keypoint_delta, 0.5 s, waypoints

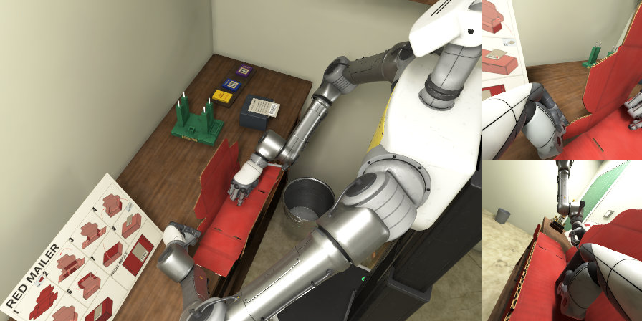R 26 1180 744, -22 94 -26, -62 -34 -70, 0, tips 22 48 87, 18 54 135, 6 47 80, -11 43 71. L -128 1154 613, 48 75 45, 75 -9 -65, 0, tips 23 -48 87, 19 -51 134, 6 -47 80, -11 -43 71. Base. Camera 2014, 2 79 62, 100 -2 0

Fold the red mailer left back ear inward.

R500513497502501503502502503t500500500i498512502m500500500r500500500 L598503471447494553441489543t500500500i500499500m500500500r500500500 B500500500
